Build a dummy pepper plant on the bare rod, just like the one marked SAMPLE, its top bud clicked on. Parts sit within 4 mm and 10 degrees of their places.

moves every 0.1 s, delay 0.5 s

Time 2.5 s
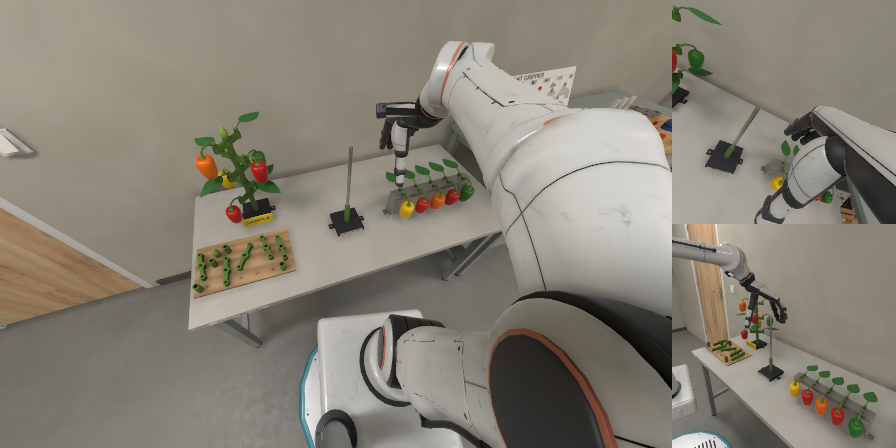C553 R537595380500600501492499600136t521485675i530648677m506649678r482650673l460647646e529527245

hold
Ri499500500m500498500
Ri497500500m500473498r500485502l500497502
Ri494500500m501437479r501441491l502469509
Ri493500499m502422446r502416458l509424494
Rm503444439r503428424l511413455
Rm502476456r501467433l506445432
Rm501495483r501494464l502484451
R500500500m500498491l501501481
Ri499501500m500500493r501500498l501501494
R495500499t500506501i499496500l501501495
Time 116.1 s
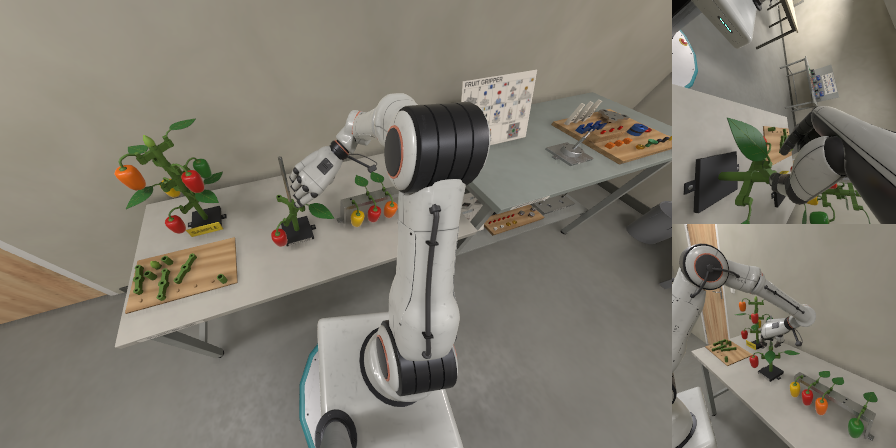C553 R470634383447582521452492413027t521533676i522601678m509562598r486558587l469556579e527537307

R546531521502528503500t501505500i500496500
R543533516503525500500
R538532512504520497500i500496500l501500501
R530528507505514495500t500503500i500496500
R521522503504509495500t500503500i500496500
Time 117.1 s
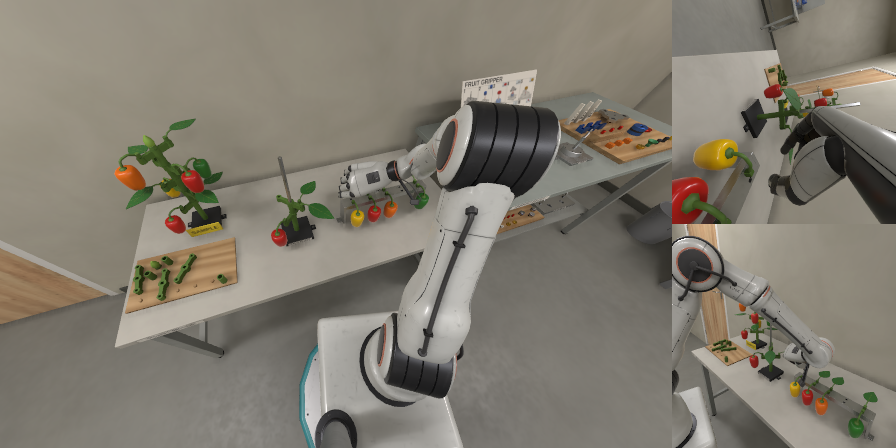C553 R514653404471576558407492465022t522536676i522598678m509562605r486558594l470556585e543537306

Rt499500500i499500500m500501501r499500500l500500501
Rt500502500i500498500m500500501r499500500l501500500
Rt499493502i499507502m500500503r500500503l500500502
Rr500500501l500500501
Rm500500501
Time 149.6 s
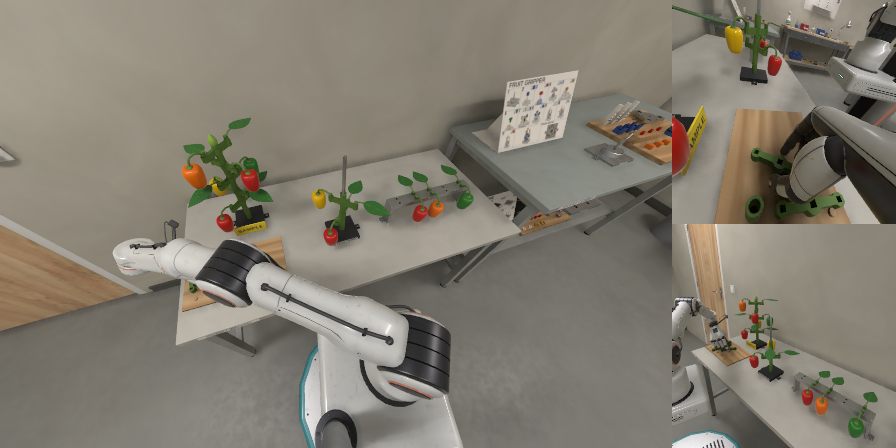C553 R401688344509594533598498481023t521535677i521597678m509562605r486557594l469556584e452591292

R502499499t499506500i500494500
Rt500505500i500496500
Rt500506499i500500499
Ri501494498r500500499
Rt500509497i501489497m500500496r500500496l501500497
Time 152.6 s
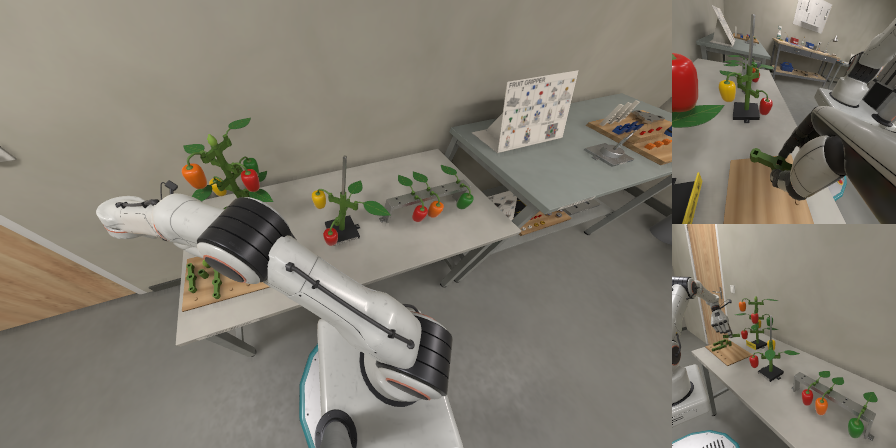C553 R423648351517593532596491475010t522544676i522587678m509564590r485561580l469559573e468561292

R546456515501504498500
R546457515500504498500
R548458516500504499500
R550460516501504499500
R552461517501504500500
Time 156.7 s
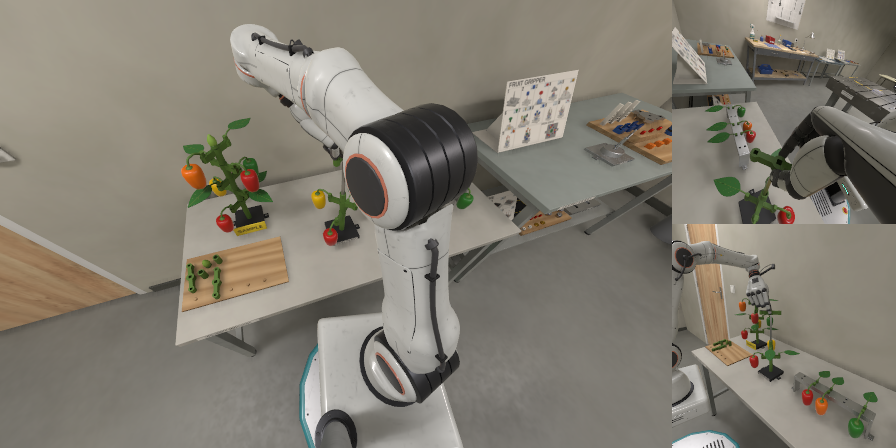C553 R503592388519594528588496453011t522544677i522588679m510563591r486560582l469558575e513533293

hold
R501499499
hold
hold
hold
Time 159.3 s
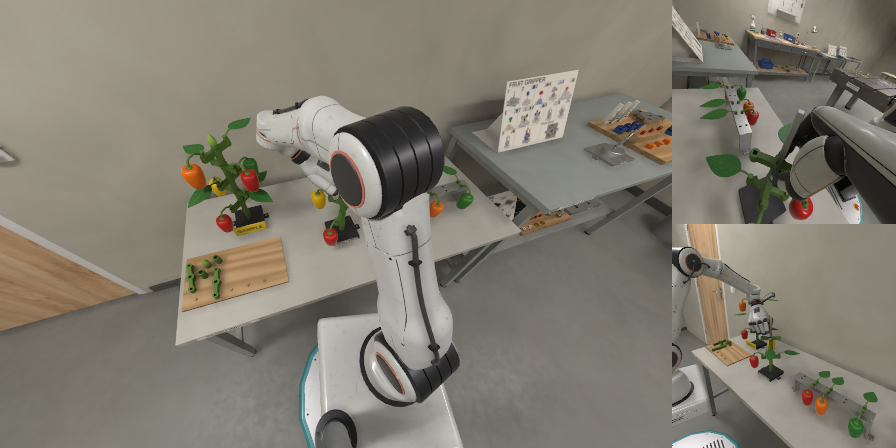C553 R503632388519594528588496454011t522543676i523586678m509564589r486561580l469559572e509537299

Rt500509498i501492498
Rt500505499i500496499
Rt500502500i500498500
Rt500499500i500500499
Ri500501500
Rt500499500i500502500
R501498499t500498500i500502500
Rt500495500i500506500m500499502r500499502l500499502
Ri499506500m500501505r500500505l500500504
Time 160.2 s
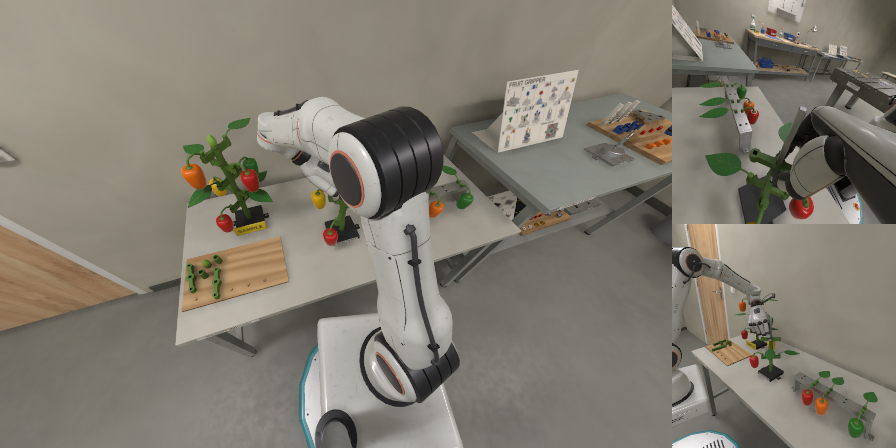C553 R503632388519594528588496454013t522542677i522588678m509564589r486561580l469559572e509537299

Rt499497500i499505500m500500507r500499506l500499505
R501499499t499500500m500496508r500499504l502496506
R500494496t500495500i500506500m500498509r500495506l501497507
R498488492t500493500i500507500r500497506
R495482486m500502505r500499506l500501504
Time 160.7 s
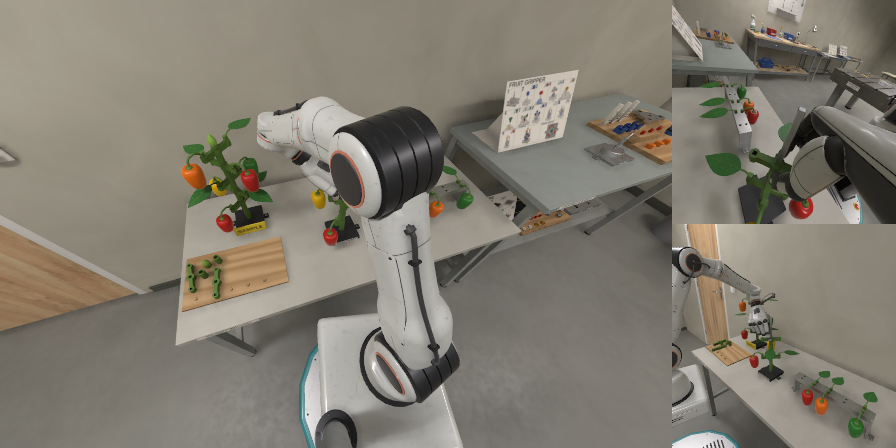C553 R503631388519594528588496454020t522537677i522594678m509564591r486561582l468559574e509537299

R493480483m500500503r500500503l501500502
R498482483498499499500m500500503r500500503
R505485486496496499500
R519487487492493497500
R533487487488489496500
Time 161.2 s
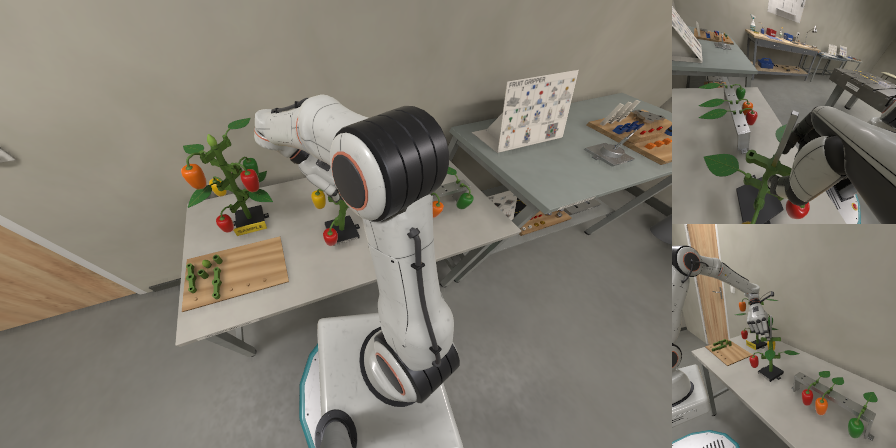C553 R501627385519594528589496454030t521531677i522602678m509562603r486557591l469556583e510535296

R547490490482486495500
R556493493477485493500
R559499502474486493500
R560504511472487495500
R557510523474490497500
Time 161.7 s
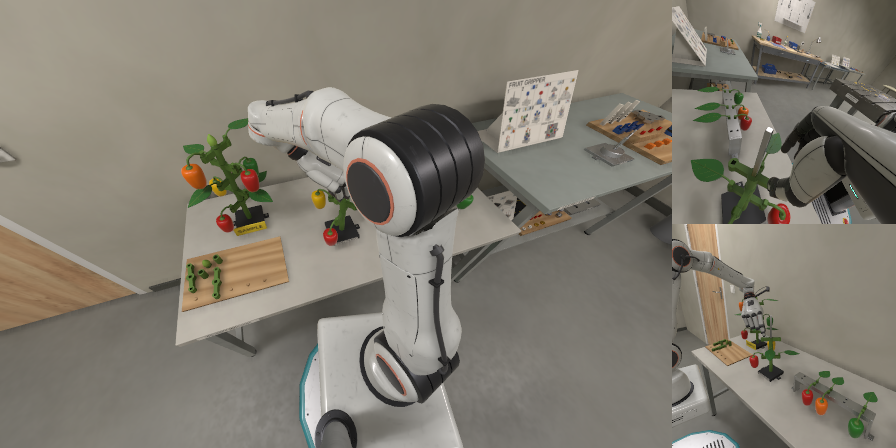C553 R507619377519596520593489465032t521530677i522603678m509562605r486557594l470556584e516531288

R552515533477492499500
R548519539481493500500
R546521541485494502500
R545524542488495503500
R544525542491495504500
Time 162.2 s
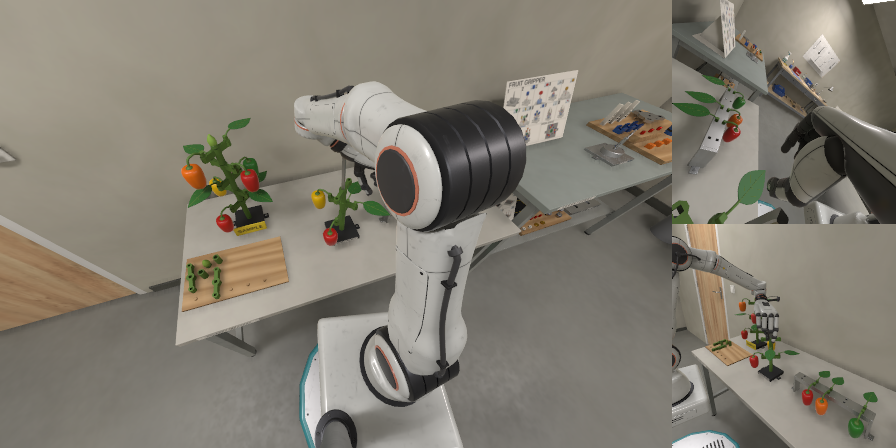C553 R538619378525595480597474499032t521530677i522603678m509562605r486557594l470556584e521532294

R542526539493494504500
R544528538495494504500
R544530536496494504500
R544530534497494504500t500504500i500498500
R542529530499494503500t500506500i500495500
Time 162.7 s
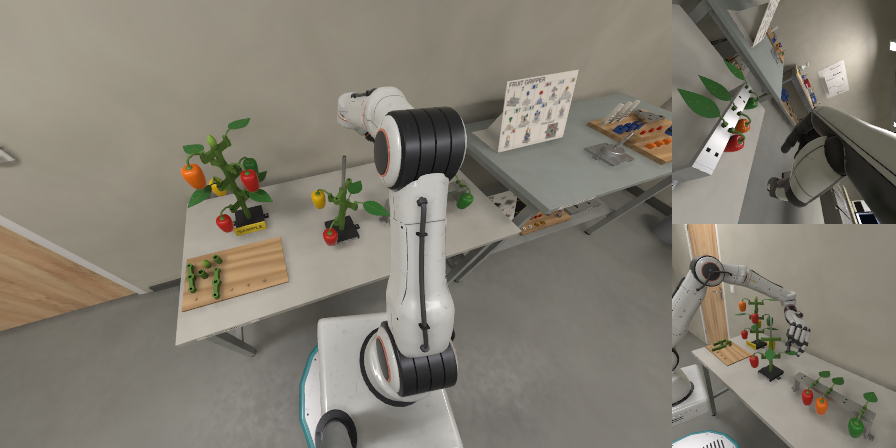C553 R562630398524586455597482516032t521530677i522603678m509562605r486557594l470556584e525546319

R540528526500494503500t500506500
R533525521500495502500t500505500i500495500
R526520516501496501500t500501500i500499500
R518516511502497501500t500504499i500495499m500500499r500500499l500500499
R511511506502497501500t499501500i499498500m499500500r499500500l501500500
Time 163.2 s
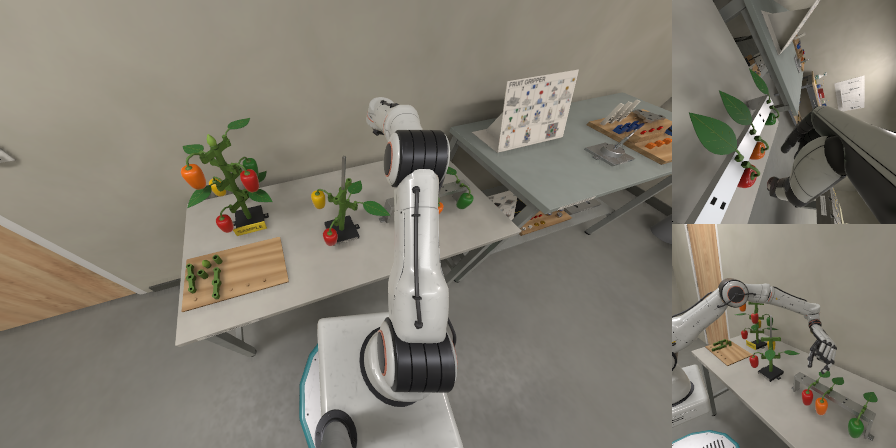C553 R584645416521583448596492526028t522533677i522602678m509562605r486557594l470556584e535565336

R505507502t500503499i500497499m499500500r500500499
Rt500507499i500494499m500500497r500501497l500500498
R500500500t500499500i499499500m500500501r500501500l500500501
Rr500500501l500500501
Ri499502501
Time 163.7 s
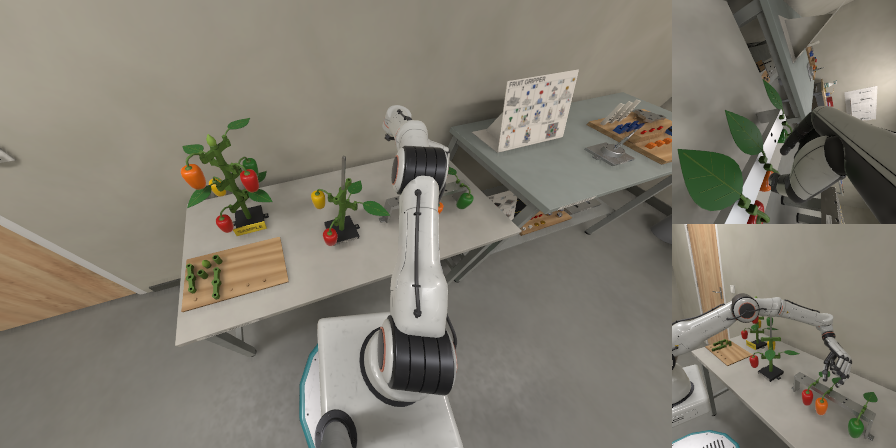C553 R597656423521583448595496532019t522538676i522596678m509562605r486557594l470556584e541576342

hold
hold
hold
hold
Ri500499500
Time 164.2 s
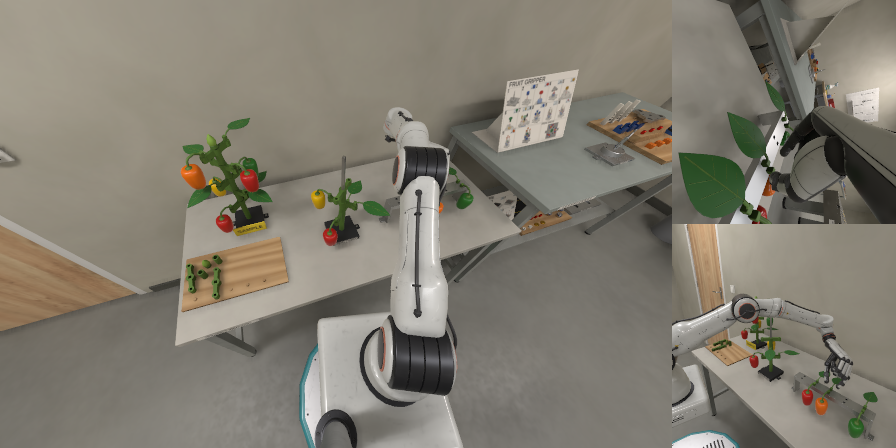C553 R597656424522583449594495533020t521538677i521596678m509561605r486557594l470556585e541576342

Ri501499500
R499499499
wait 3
R500506499500501499500t500505500i500494500
R500512499501502499500
R499515499t500505500i500494500
R500512499t500504500i500496499
R500506499t500504499i500494498m500500499r500500499l500500499
Rt500501500i500499500m499500500r499500500l501500500
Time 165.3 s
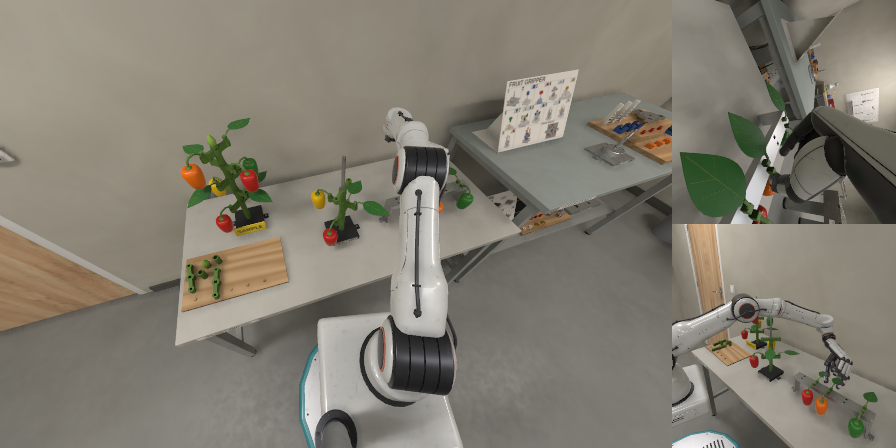C553 R597658424522583449595494532016t521540677i523593679m509562606r486557594l470556585e541576342

R499499499t500503499i500497499m500500499
Rt500508498i501492498m500500496r500501496l501501497
Rt500503500i500497500m500500501r501500500l500500501
Rt500501501r500500501l500500501
Rt500498501i499503501m500500502
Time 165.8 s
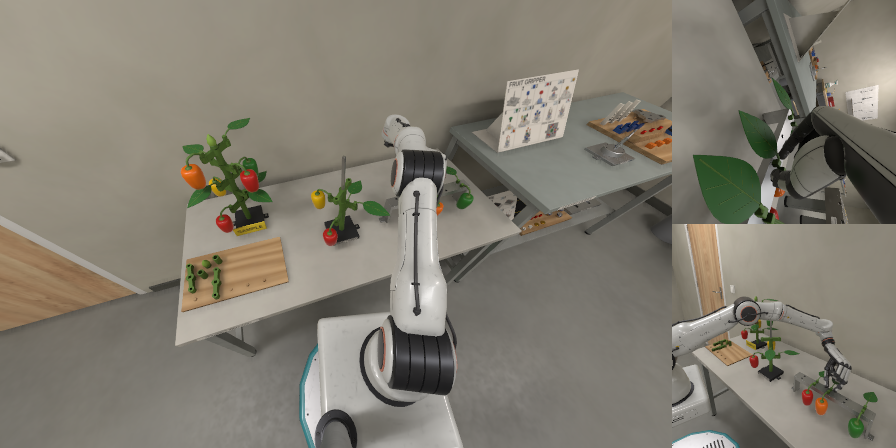C553 R597663424522583449595494531007t521545676i523586677m508562605r486557593l470556584e541579343

Rt501509497i501491497m500500497r500500498l500500498
Rt502519494i502482494m501499495r500500496l501500496
Rt500502501i499502501m500500501r500500501l501500500
Rt500503500i500499500m500500501r500500501l501500501
R500499499t501510496i502490496m500501498r500501498l500501498
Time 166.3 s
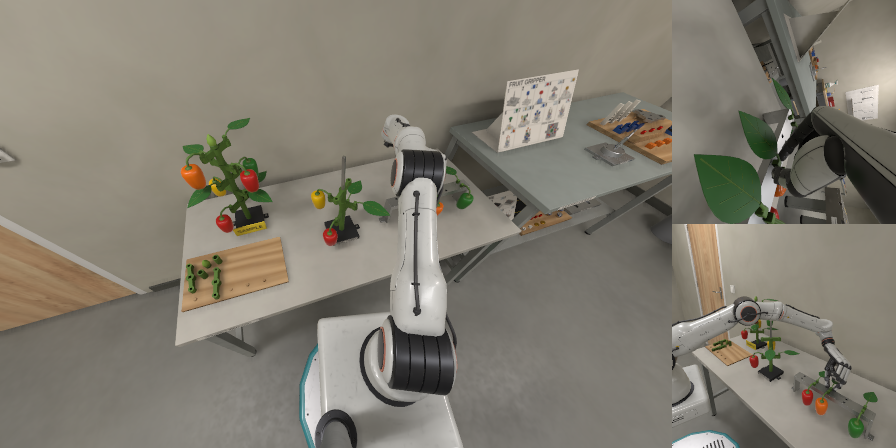C553 R597663424522583449595494531003t521549676i523584678m508562605r486557594l470556585e541579343

Rt502518493i503481492m500500495r500500496l501500496
R500499499t502517494i503482493r500500496l501501496
R500494499t502518494m500500496r500500496l501501497
R500488499i503483494m500500496r500501496l501501497
R500483499m500500496r500501496l500501497
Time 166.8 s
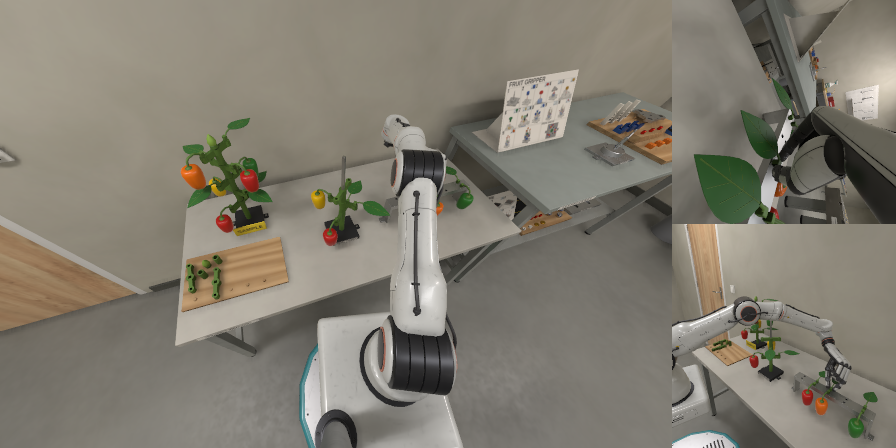C553 R597663424522583449595494531000t522552676i523582677m509562603r486557592l470556583e541579343

R500482499m500500496r500501496l500501497
R500484499m500500496r499501496l500501497
R500488499m500500496r499501496l500501497
R500493499m500500496r499501497l500501497
hold
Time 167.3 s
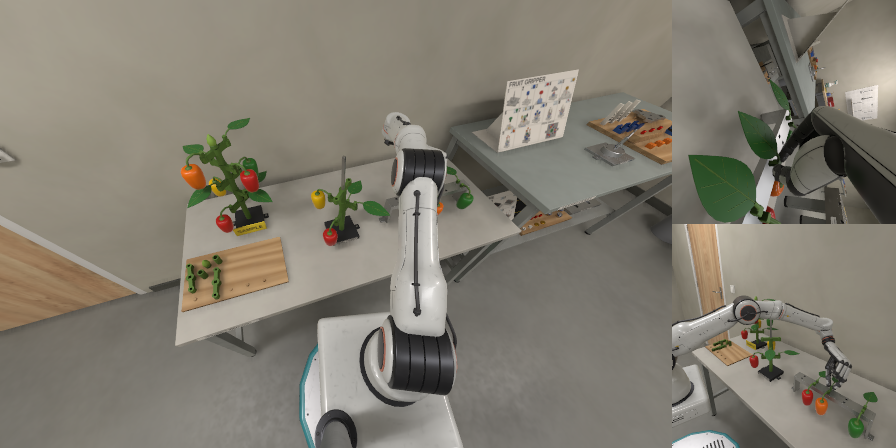C553 R597659424522583449595494531000t522553675i523580677m509562596r486558585l470557577e541577343

Rm500501497r500502499
hold
R499498499
R497491499500499501500
R494483498499496502500
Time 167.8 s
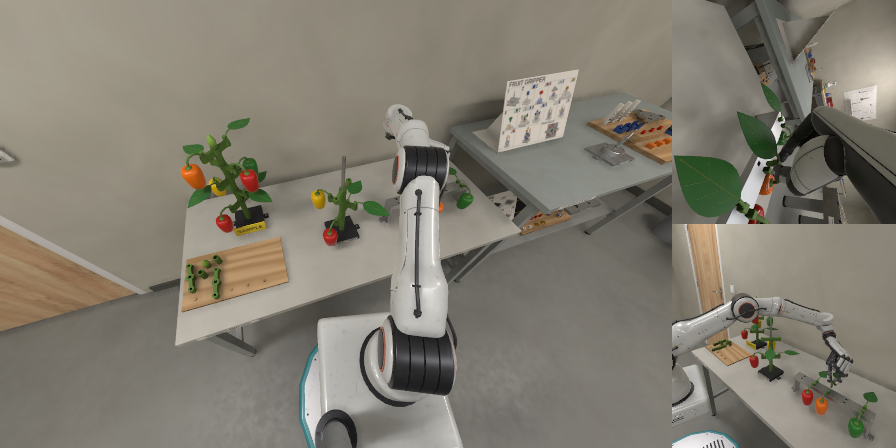C553 R597654424522583449595494531000t522553675i523580677m509563590r486559580l469559572e541575342

R487473496497492503500
R478465492496488505500
R469458487495482507500
R464455482493478509500
R460457476492476509500
R460462471492476509500
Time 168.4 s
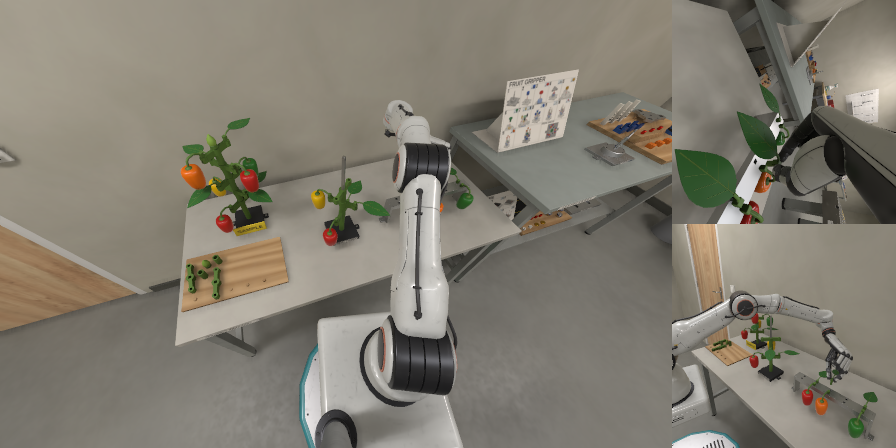C553 R594648423523583449593497537000t522553675i523580677m509563589r486560580l469559572e539570339

R458467465493474510500
R457470461493472511500
R457476456493471510500
R457483454493471510500
R458490452494471510500
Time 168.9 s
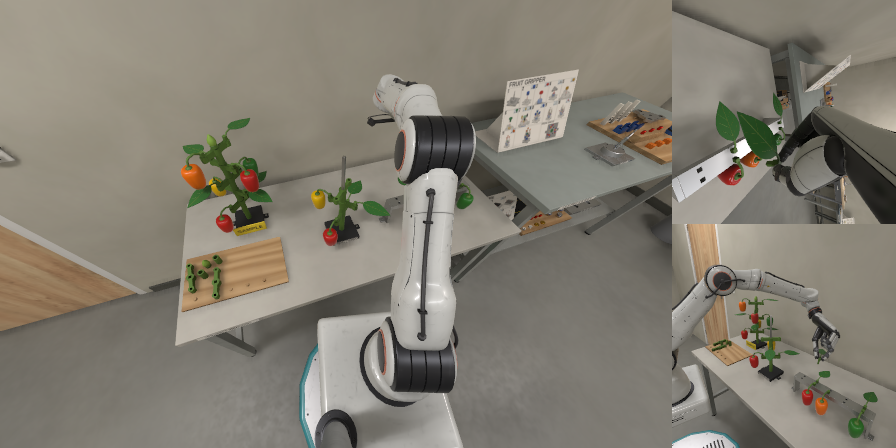C553 R575626413532580450569516570000t522553675i523580677m509563589r486560580l469559572e533545318

R458494451495470510500
R459500451497470510500
R460504453498469510500
R459508456500469510500
R458510460501469510500
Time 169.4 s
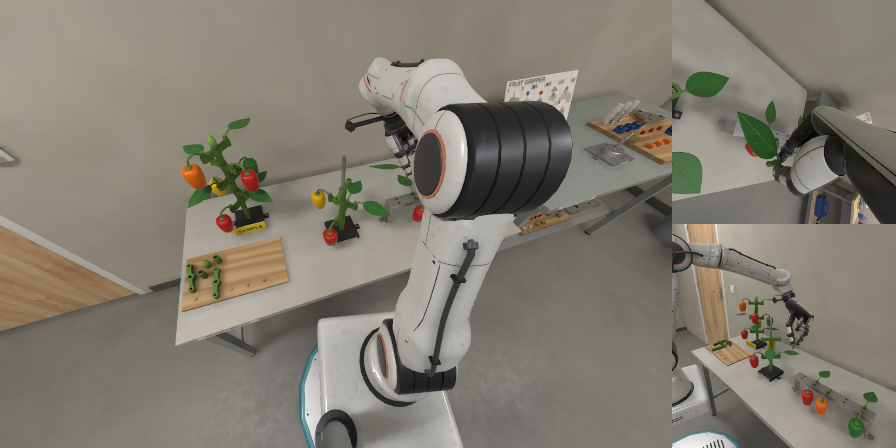C553 R550615389546581464512535593000t522553675i523580677m509563589r486560580l469559572e530528284

R457510465504469511500
R455508473506469511500
R455504485509472511500
R455499497511474512500
R459494511513478512500
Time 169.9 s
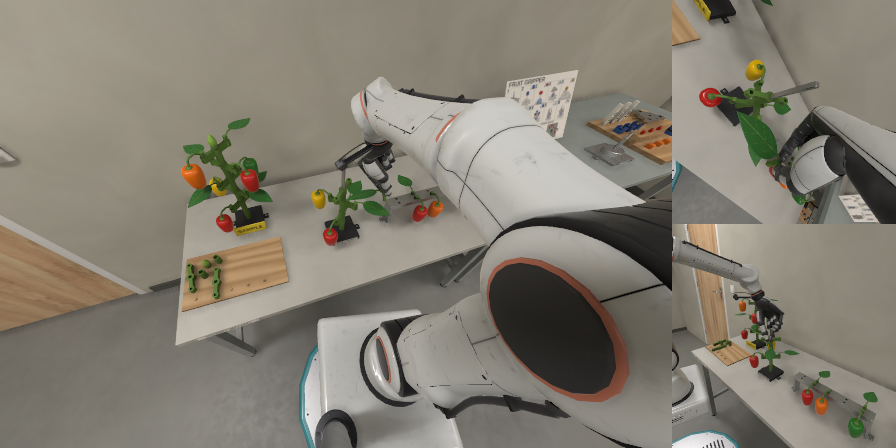C553 R529618369549587490458533584000t521553675i523580677m509563589r486560580l469559572e534526252

R467490521513484510500
R478493525510490508500
R488498524507494506500
R496503519
R500505512502500503500
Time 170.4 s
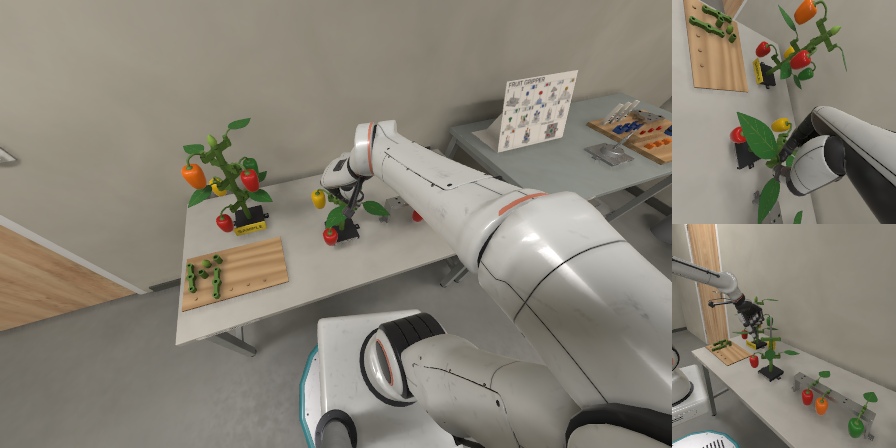C553 R504619366530591530417510555000t521553675i523580677m509563589r486560580l469559572e539530236

R501503506501500502500
hold
hold
hold
hold
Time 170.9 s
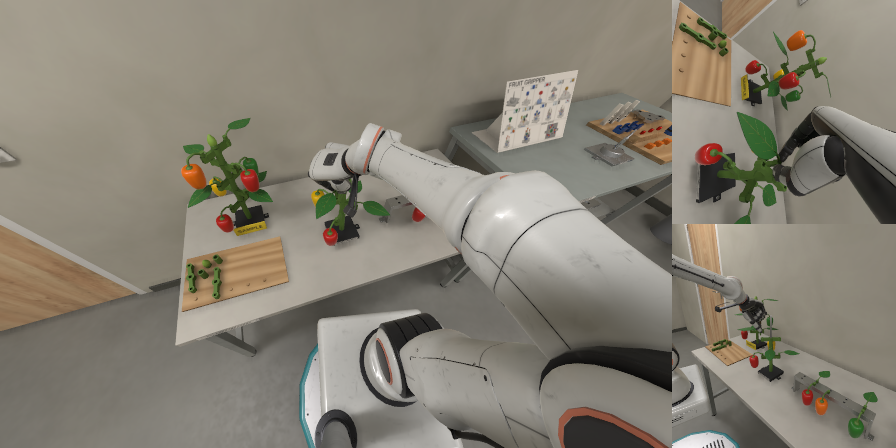C553 R497619377520588542412498547000t521553675i523580677m509563589r486560580l469559572e536528243

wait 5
R501500500
hold
R501500501
hold
R501500500
hold
hold
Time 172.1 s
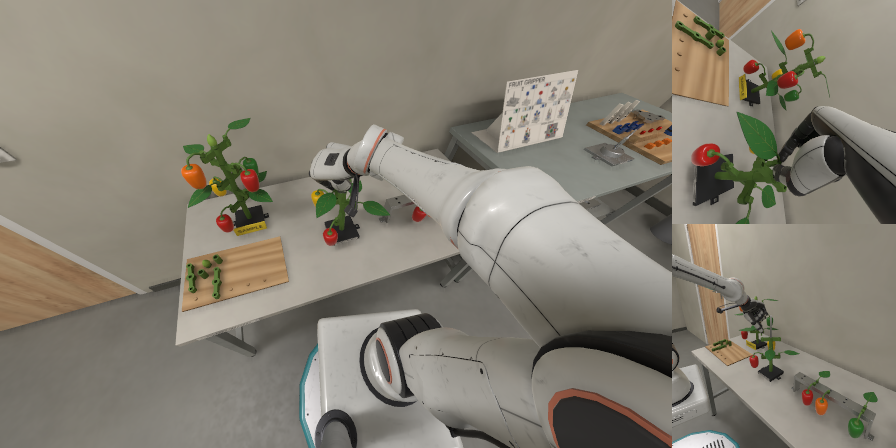C553 R497619377519588543411497546000t521553675i523580677m509563589r486560580l469559572e536528243

R500502501501500499500
R500504501502500499500
R500505501502501499500
R500504500
R500504500501500499500
R501505500
R501505499
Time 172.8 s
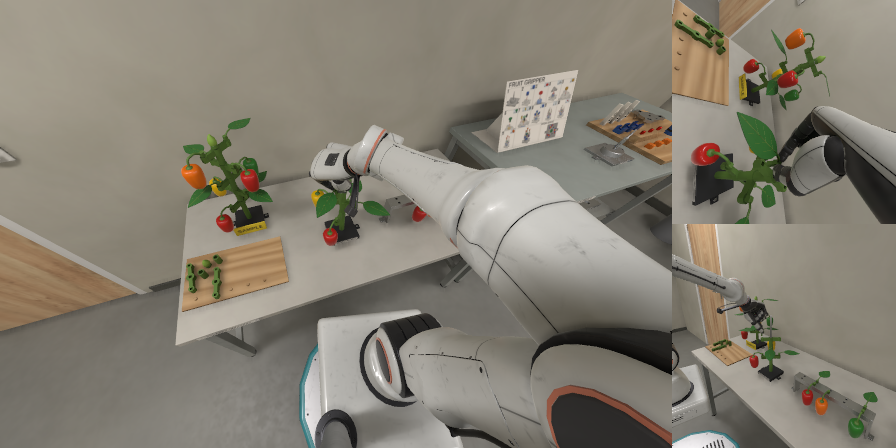C553 R497620378520588544411497546000t521553675i523580677m509563589r486560580l469559572e536528244

R501505499
R501505500
R501505501
R501504500
R500504499
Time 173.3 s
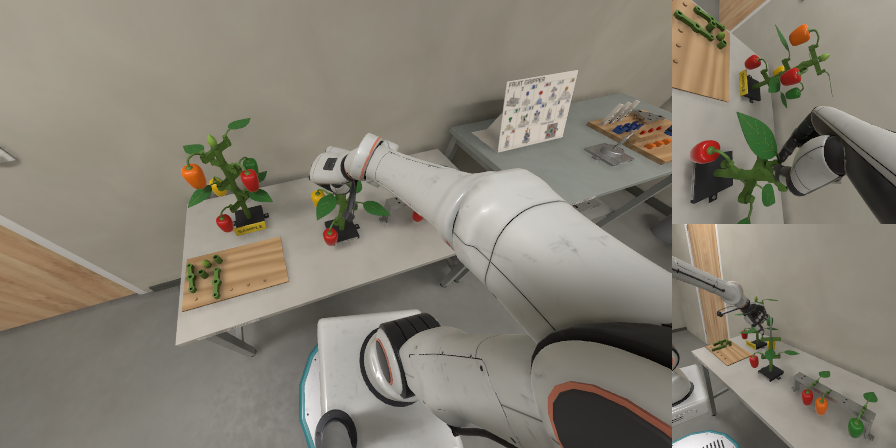C553 R497623378522587545412498547000t521553675i523580677m509563589r486560580l469559572e536528244

R500505500
R501505500
R501504500
hold
hold
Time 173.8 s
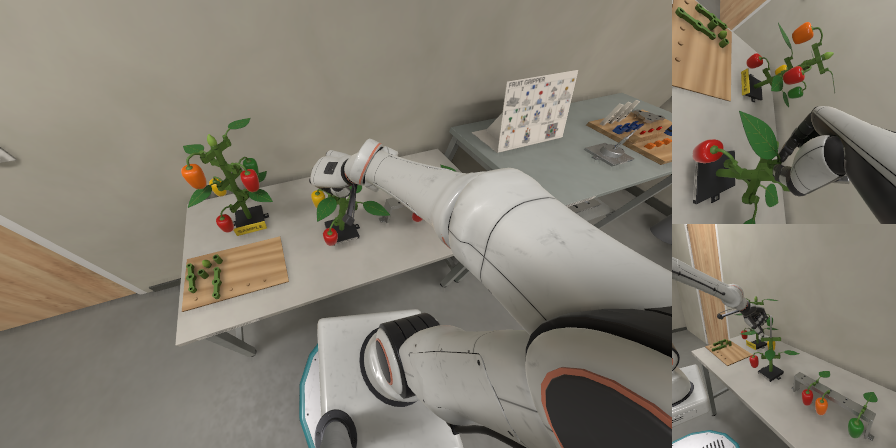C553 R497626378522587545412498547000t521553675i523580677m509563589r486560580l469559572e536527246

hold
R501500500t501509498i501491497
R501499500t501500500i500499500
Rt500499500i500501500
Rt500499500i500502500
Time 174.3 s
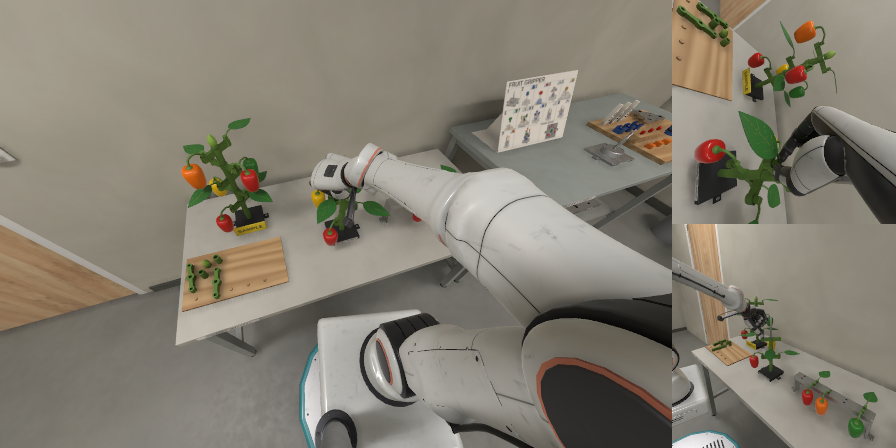C553 R497627378522587545412498547000t521553675i523580677m509563589r486560580l469559572e536527246

Rt500498500i500502500
hold
Ri500501500
R500497499t500496500i499504500m500500501r500500501l500500501
R499491498t500489500i499511500m500500503r500497504l500499502
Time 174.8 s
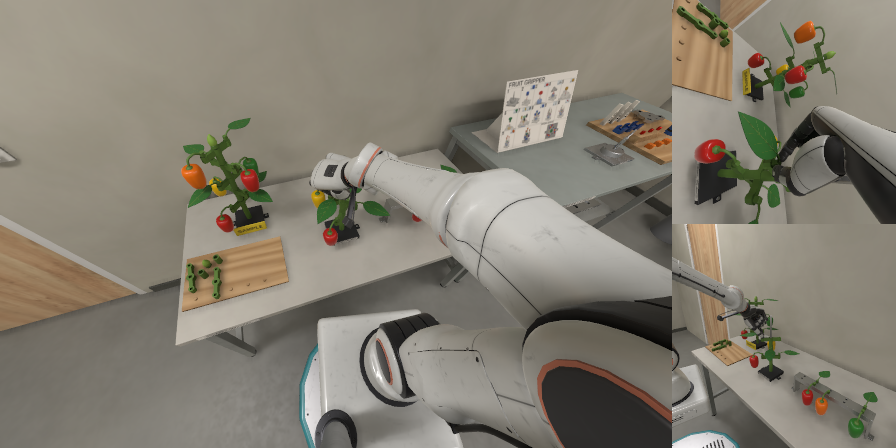C553 R498627378522587545412498547000t521551676i523582677m509563589r486560580l469559572e536527246

R498484496t500483501i499517501m500499510r500497509l501497507
R497477494t500485501i499515501m500499506r500499506l501498504
R497471494t500490501m500499510r500499504l501498507
R497462498500501501500m500500508r500500503l501499506
R501455503499503502500
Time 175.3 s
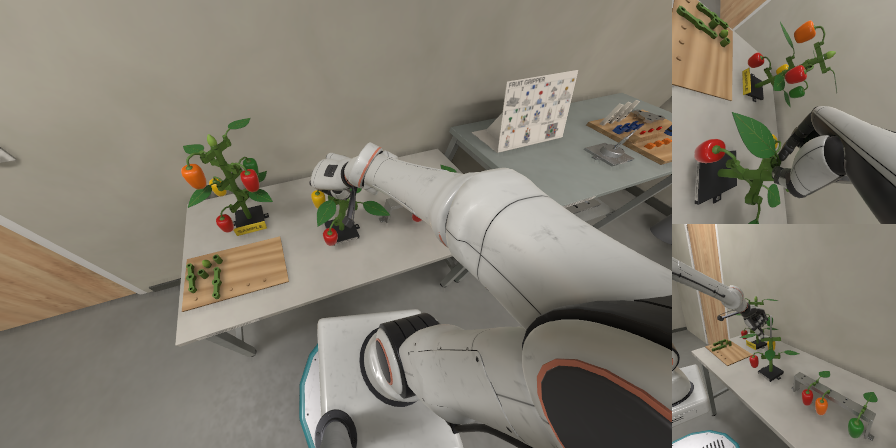C553 R497626378522587545412498547005t521548676i523585677m509563589r486560580l469559573e536527245

R509446509498506502500i500501500r500500503
R519448514495510502500m499500502r500500503l500500502
R530455520491517502500r500500503l500500501
R541469525489523502500
R549483529488527502500
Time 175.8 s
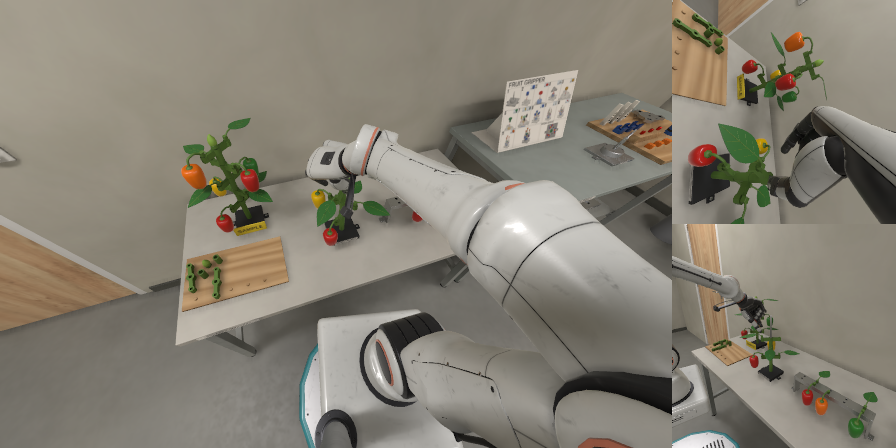C553 R496611376521587545412497548031t521530677i522602678m509562603r486557589l470556582e538529238

R553494530488531503500
R556504531489533503500
R556512529491532502500
R556517528493531501500
R555521526495530500500
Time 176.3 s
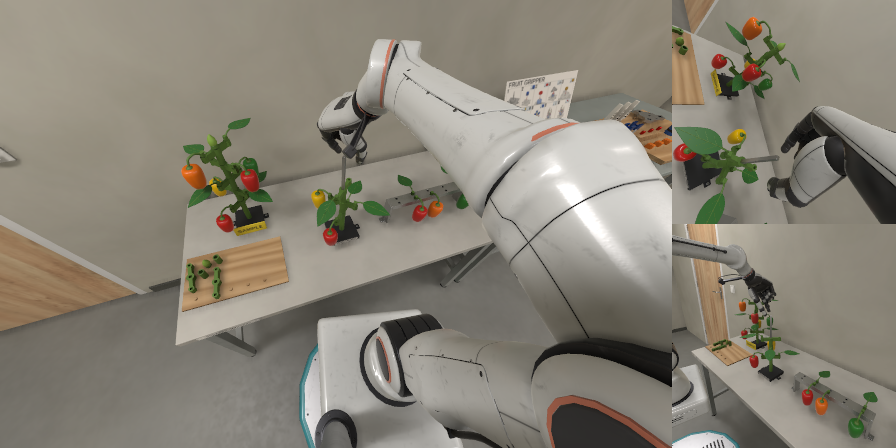C553 R511588384527593526429500571032t521530677i522603678m508562606r486557593l470556585e534527248

R555524525496529500500
R556527523498529500500
R555528521499527499500
R554529519500526499500
R555531518501526498500
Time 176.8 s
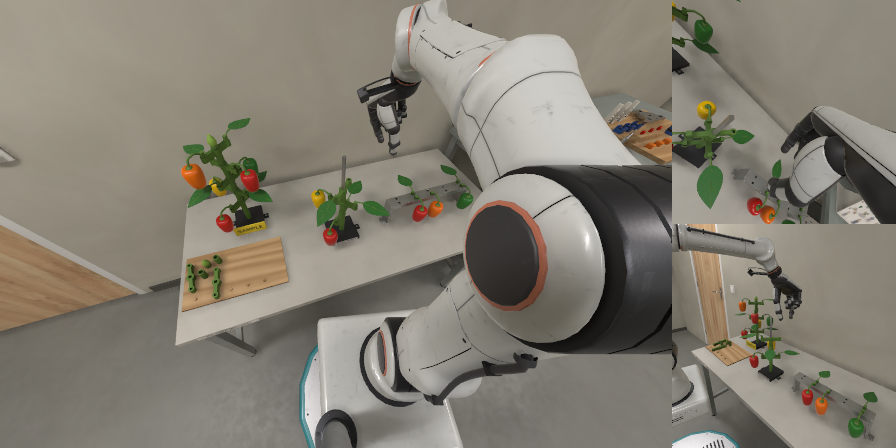C553 R540593397524597492480513597032t521530677i522603678m508562606r486557593l470556585e532526271

R553532515503524498500
R552533514504523498500
R553534513504522498500
R552534512505521498500
R552535511506521497500
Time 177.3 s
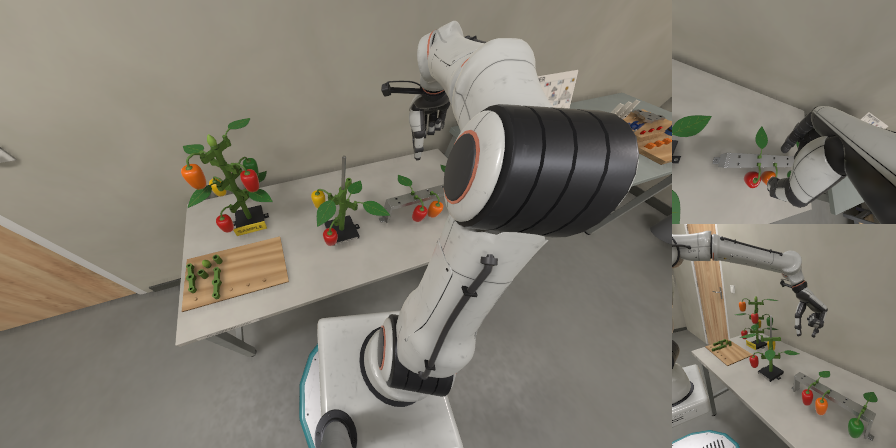C553 R569608408513597477531518593032t521530677i522603678m508562606r486557593l470556585e537530291

R551535509507521497500
R551536509509520497500
R550536509510518498500
R548536508510517498500t500506500i499495500
R545534508511516498500
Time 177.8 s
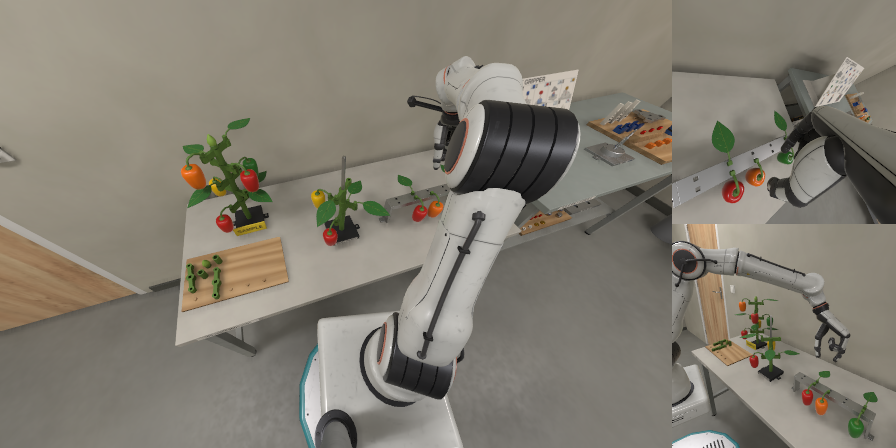C553 R597625416504598479567513573032t521530677i522603678m508562606r486557593l470556585e546538306

R538531508512513498500t500506500i499494500
R530526508511510498500t500501499i500497499
R522521507509508498500t501508498i501490498m500500498r500500499l501500498
R512515505506505499500t500501500i500497500m501500500r500500501l501500500
R506511501t501508499i501491499m500500498r500500498l500500498
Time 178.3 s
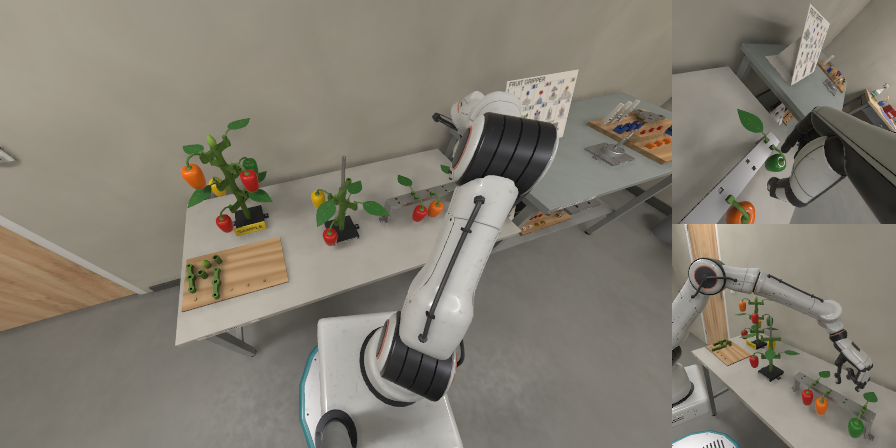C553 R623644422501600494589502546028t521532677i521602678m508562605r486557593l470556585e556549317

R502505500502500499500t501514497i502486497m500500496r500500496l500500496
R500501499t499498500i499501500m500500501r500500501l500500501
hold
Ri498510502r500500503l500500503
Rt500496501
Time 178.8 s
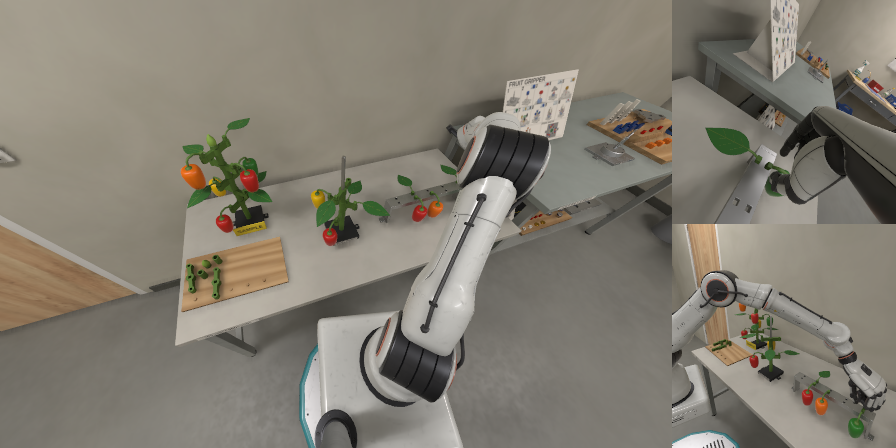C553 R636655426502600508595496532017t522539676i522594678m509561604r486557593l470556584e561554321

hold
hold
hold
R499499499
R498498498
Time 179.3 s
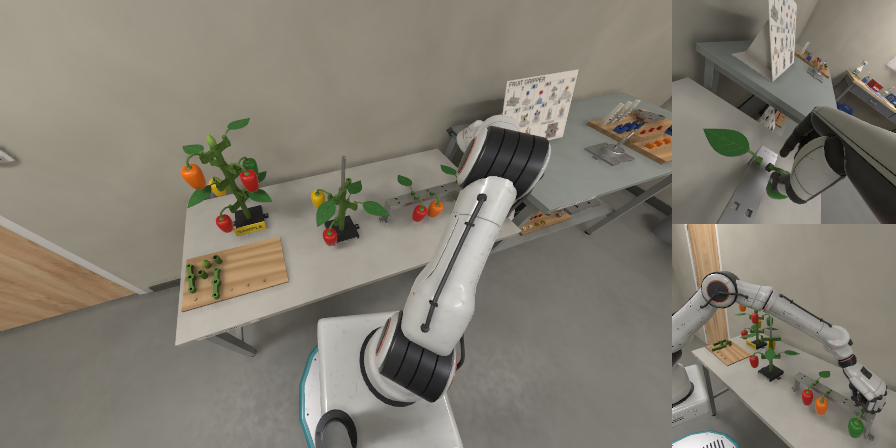C553 R636657426502600510595495532019t521538676i522594678m509562605r486557594l470555585e561554321

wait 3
R499503501500501500500t500503500i500499500
R498507502500502500500t500506500i500496500
R498510503
R498509502500501499500t500504500i500496500
R499509501t500499500i500499500
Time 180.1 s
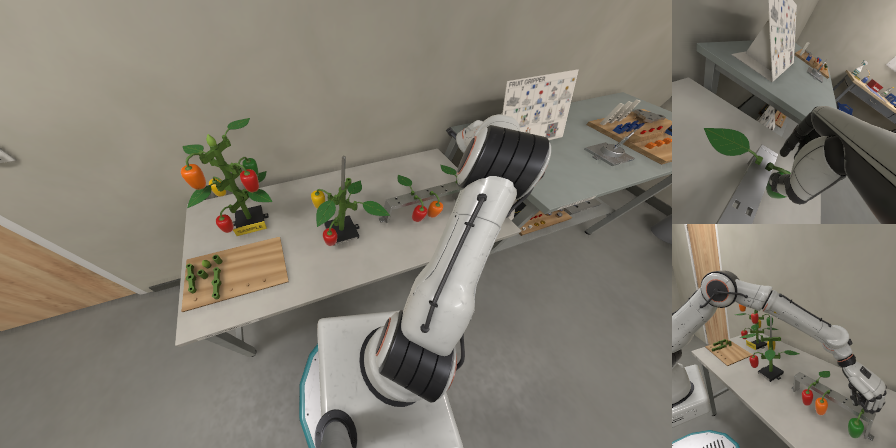C553 R636656426502600510595495532019t521538676i522594678m509562605r486557594l470555585e561554320

R499507500t500504499i500495499m500500499r500500499l501500499
R499503499501500500500t500501500i500499500m499500500r499500500l501500500
Rt500504499i500496499
Rt501511497i502489497m500500496r500501497l500501497
Rt500502501i500497501m500501501r500500501l500500501
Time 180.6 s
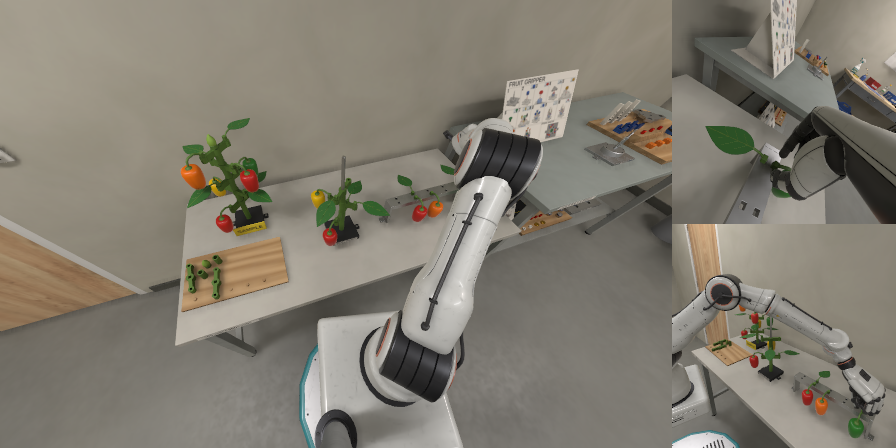C553 R635662428503600509595494530011t521543676i522590678m509561605r486557594l470555585e561557323

Rt500500501r500500501l500500501
Rt500497501i499503501m500500503
Rt501511497i502489496m500500497r500501497l501500497
Rt502520494i503480493m500499495r500500496
Rt499502501i499502501m500500501r500500501l500500501
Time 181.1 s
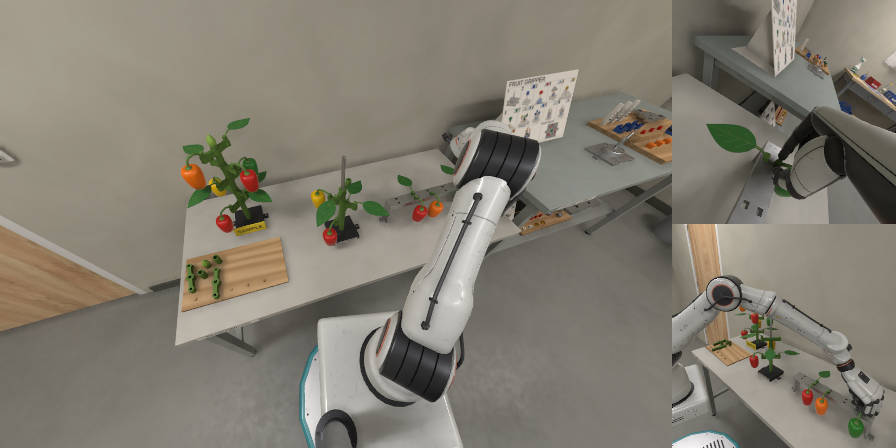C553 R635663428503599510595494530000t522551675i523582676m509561603r486557592l470556583e561557323

Rt500502500i500499500m500500501r500500501l500500501
Rt501510496i502490496m500500498r500501498l500501498
R500498499t502518493i503481492r500500496l501501496
R500494499t502517494i503482493m500500495r500500496
R500487499t502518494i503482494m500500496r500500496l501501497
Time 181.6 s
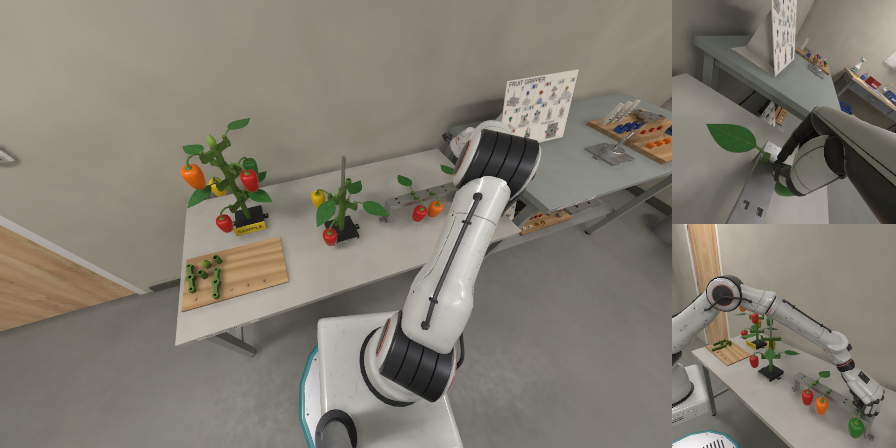C553 R635663428503599510595494530000t522552676i523581677m509562602r486557591l470556582e561557323

R499482499i503483494m500500496r500501496l501501497
R499481500m500500496r500501496l501501497
R499485500m500500496r500501496l500501497
R500488499m500500496r500501496l500501497
R500492499m500500496r499501496l500501497
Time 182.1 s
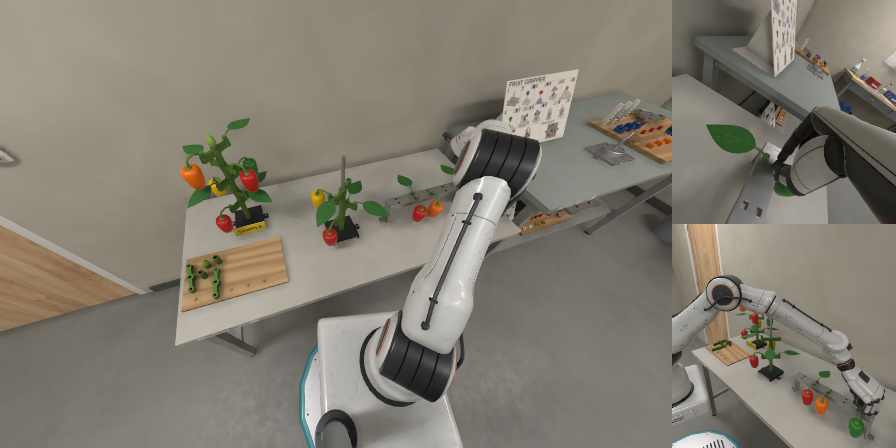C553 R635660428503599510595494530000t522553675i523580677m509562599r486557588l470557579e561556323

Rm500500496l500501497
Rm500501497r499502498
hold
R499498498
R496492497499498500500
